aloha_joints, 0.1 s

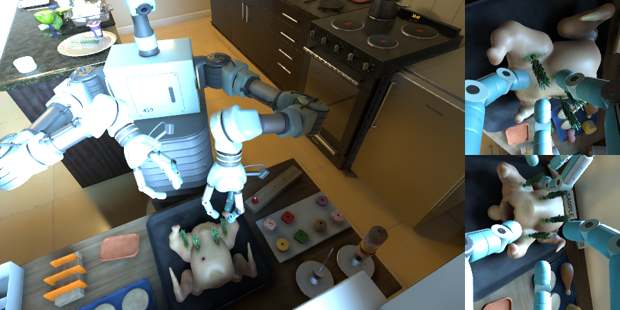R joints 89 24 -70 132 -155 99 -87, 467 46 199, 59 53 -61, 81 -42 41, 47, tips 0 -32 146, 27 16 146, -27 16 146. L joints 87 42 -67 111 -138 117 59, 531 171 141, 33 -15 -93, 82 54 20, 29, tips 0 23 147, 19 -11 146, -19 -11 147. Torso joints 289. Base. Camera 883 160 739, -67 7 -74, 15 99 -4
[1.525, 0.729, -1.166, 1.938, -2.416, 2.042, 1.031, 0.20, 0.000, 0.023, 0.147, 0.019, -0.011, 0.146, -0.019, -0.011, 0.147, 1.557, 0.420, -1.226, 2.309, -2.713, 1.731, -1.525, 0.33, 0.000, -0.032, 0.146, 0.027, 0.016, 0.146, -0.027, 0.016, 0.146, 0.289, 0.000, 0.000, 0.000]

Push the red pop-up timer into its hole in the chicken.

[1.590, 0.794, -1.182, 1.962, -2.339, 2.133, 0.968, 0.21, 0.000, 0.023, 0.147, 0.020, -0.012, 0.146, -0.020, -0.012, 0.147, 1.681, 0.301, -1.459, 2.284, -2.853, 1.772, -1.238, 0.25, 0.000, -0.026, 0.145, 0.020, 0.012, 0.144, -0.021, 0.012, 0.145, 0.289, 0.000, 0.000, 0.000]
